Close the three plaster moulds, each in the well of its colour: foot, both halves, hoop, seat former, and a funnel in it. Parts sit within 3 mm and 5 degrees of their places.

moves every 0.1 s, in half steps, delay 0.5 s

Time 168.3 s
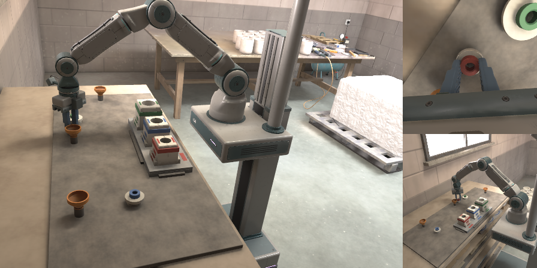C527 R398646524501600500542499591026e468543552

R542406482500490500500
R573420469500482500500
R600440457500474500500
R618466451501470498500
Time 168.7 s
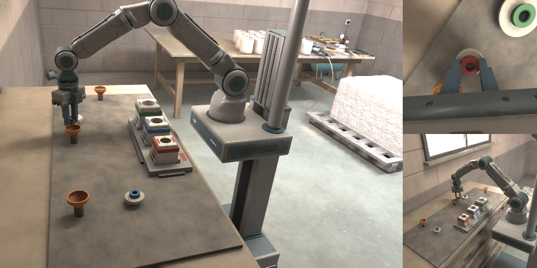C527 R398639524500600500542499591026e470541552

R625486449501468498500
R625498449500468497500
R626500447498468499500
R626500447498468499500
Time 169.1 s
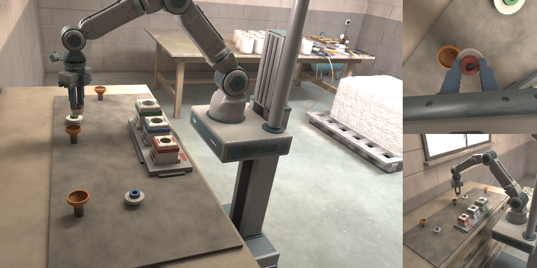C527 R409622520500600500533500594026e480530554

R626500447500468500500
R626500447501468498500
R625500446501468498500
R624500448498468499500
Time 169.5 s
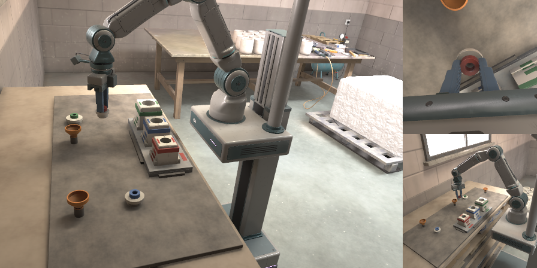C527 R437619508500600500509500600026e498518554

R620500449498468499500
R602504459500474500500
R580508467501480498500
R546512481500488500500
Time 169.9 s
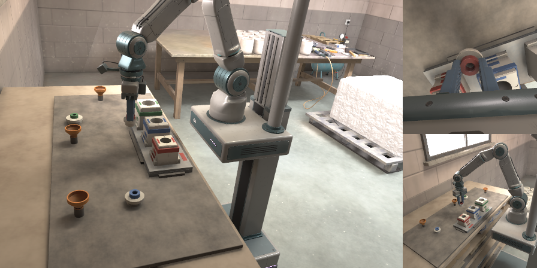C527 R459619499500600501489499599026e508514553

R522512492498494499500
hold
hold
hold
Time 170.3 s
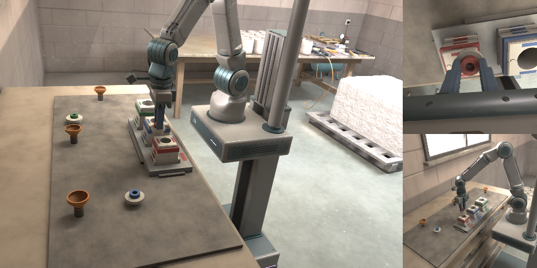C527 R481620490500600501470499595026e516511553

R500500500
hold
R500502500
R502506501
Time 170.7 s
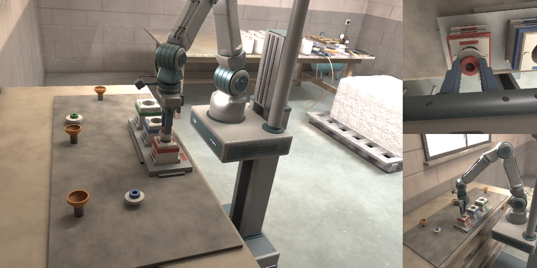C527 R485622488500600500466500594026e517511551

R502512501
R502516501
R502516501
R502514501
R500512500
R500510500
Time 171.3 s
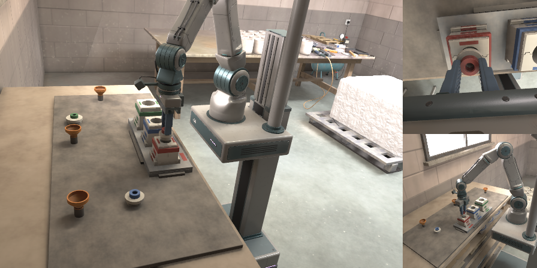C527 R486623488500600500466500594026e517512551

R500510500
R500508500
R500506500
hold
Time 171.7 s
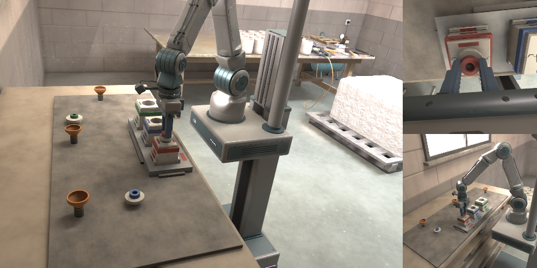C527 R486626488500600500466500594026e516512550

hold
R500504500500500500515
hold
hold
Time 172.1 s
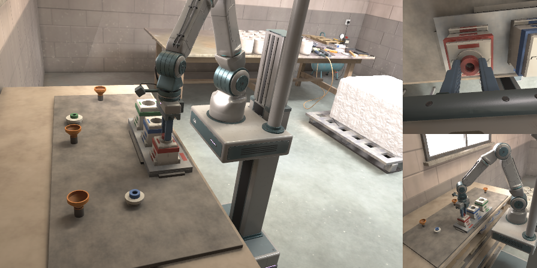C527 R486627488500600500466500594026e515513549

hold
hold
hold
R499486502
R498474499500500500506
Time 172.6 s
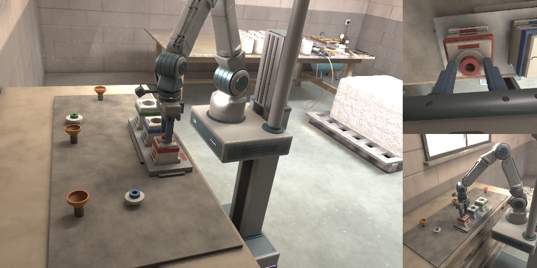C527 R486628488500600500466500594041e515513549

R496462492
R495462478
R486474448e477512481
R476492417
R464504387
R461510372
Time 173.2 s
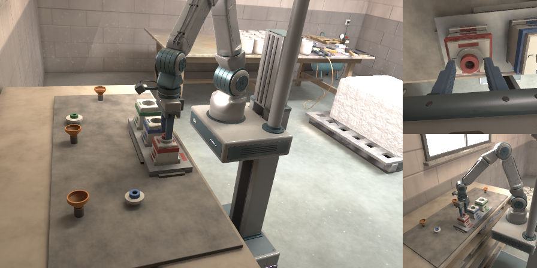C527 R485623488500600500466500594047e516512550

R462530365
R461556366
R464580379499498502500
R468584395
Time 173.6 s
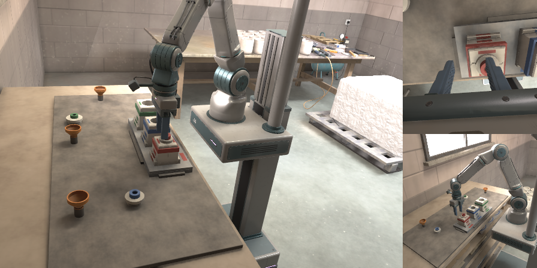C527 R481620473500600501466499594047e509517542

R479566430
R487540462
R496516486
hold
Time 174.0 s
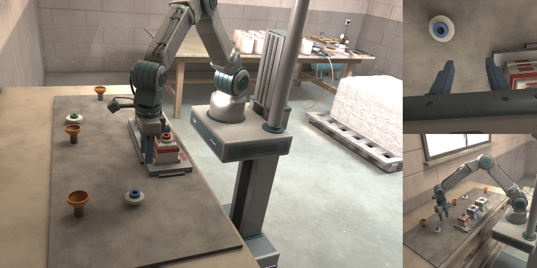C527 R473630447500600501466499594047e499534521

R498500499
hold
hold
hold
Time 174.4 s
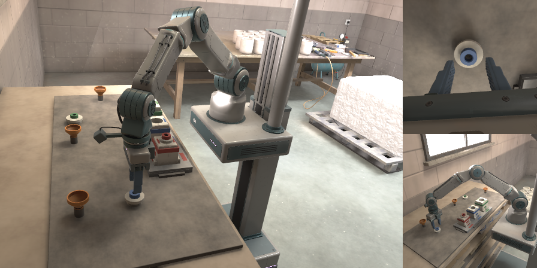C527 R471639437500600501465499594047e496544512

R500510500
R500520500501500498500
R500530500
R500528500
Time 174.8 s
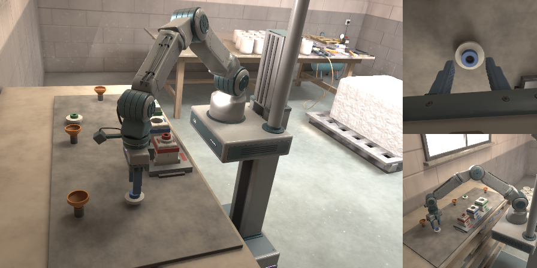C527 R470639437500600500465500594047e496544512

R502522501
R500514500
R500506500
R500502500
hold
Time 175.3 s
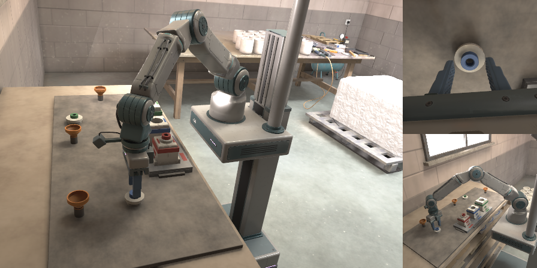C527 R470643436500600501465499594047e495546511

R500500500500500500471
hold
hold
hold
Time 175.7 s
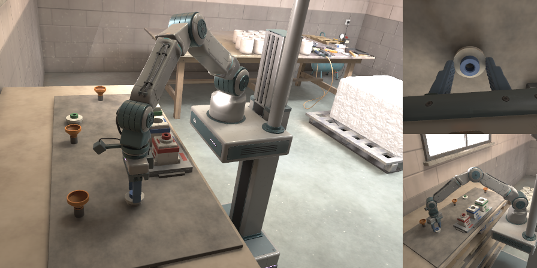C527 R470646437500600501465499594047e495548510

hold
hold
R500490503
R501476511
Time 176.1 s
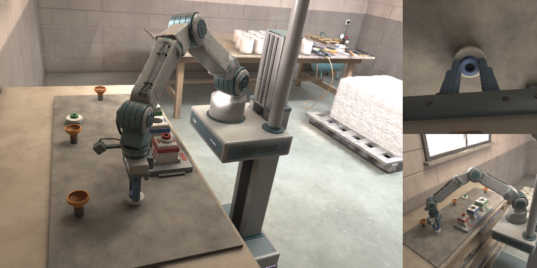C527 R470646436500600501465499594026e495548510

R502448532
R504424559
R505406591
R506404615
R505406629
R507412633
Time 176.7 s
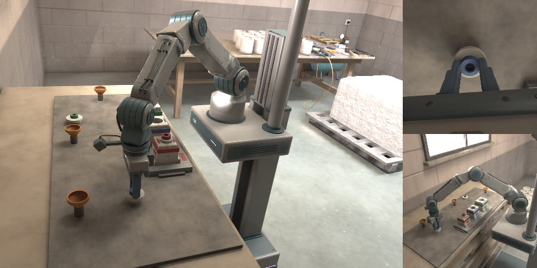C527 R470643438500600501465499594026e495546511

R508436634501502498500
R508460634
R505484635
R507494633
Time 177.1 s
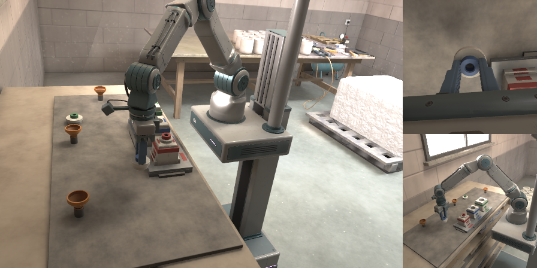C527 R471626456500600500465500594026e499530526

R507500633502500501500
R507500626
R505510606
R505520581
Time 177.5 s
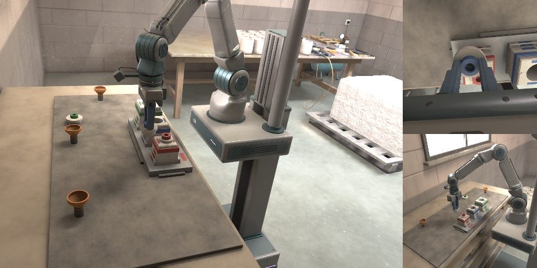C527 R473614486500600500466500594026e513513552

R501524547
R501520521
R499512507
hold
